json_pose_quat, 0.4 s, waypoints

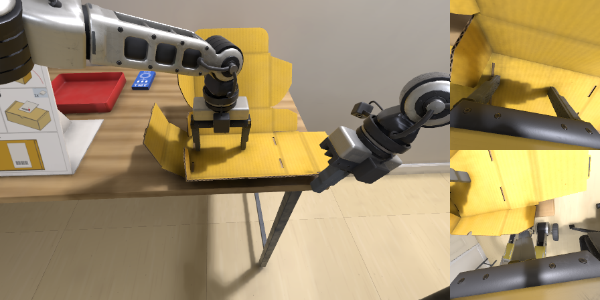R 341 -193 38, 0 40 -91, 1 -91 -40, 0. L 481 -7 16, 0 2 -100, 1 -100 -2, 99. Base. Head -2 47. Camera 117 -3 384, 68 -3 -73, -4 -100 0
{"right": {"position": [0.341, -0.193, 0.038], "rotation": [0.207, -0.978, -0.007, -0.001], "gripper": 0.000}, "left": {"position": [0.481, -0.007, 0.016], "rotation": [0.008, -1.000, -0.005, 0.000], "gripper": 0.099}, "base": [0.000, 0.000, 0.000], "head": [-0.041, 0.821]}

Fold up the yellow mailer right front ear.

{"right": {"position": [0.412, -0.186, 0.028], "rotation": [0.172, -0.985, -0.004, 0.000]}, "left": {"position": [0.483, -0.005, -0.002], "rotation": [0.016, -1.000, -0.005, 0.001], "gripper": 0.100}, "head": [-0.039, 0.809]}
